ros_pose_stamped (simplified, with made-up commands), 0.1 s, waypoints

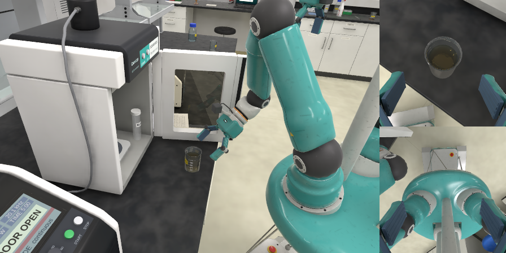R 304 11 1266, 0 0 -100, 0 -100 0, 96. L 347 311 925, 16 70 -69, 98 -22 0, 96. Camera -169 746 1444, 68 -49 -54, -55 -83 5
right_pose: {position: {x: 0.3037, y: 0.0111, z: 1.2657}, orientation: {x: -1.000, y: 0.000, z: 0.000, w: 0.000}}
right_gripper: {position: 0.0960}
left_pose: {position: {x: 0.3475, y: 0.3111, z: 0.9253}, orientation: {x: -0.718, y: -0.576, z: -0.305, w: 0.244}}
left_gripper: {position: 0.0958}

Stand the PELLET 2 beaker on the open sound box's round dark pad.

right_pose: {position: {x: 0.3033, y: 0.0111, z: 1.2658}, orientation: {x: -1.000, y: 0.000, z: 0.000, w: 0.000}}
left_pose: {position: {x: 0.3516, y: 0.3337, z: 0.9071}, orientation: {x: -0.721, y: -0.575, z: -0.303, w: 0.242}}
left_gripper: {position: 0.0760}
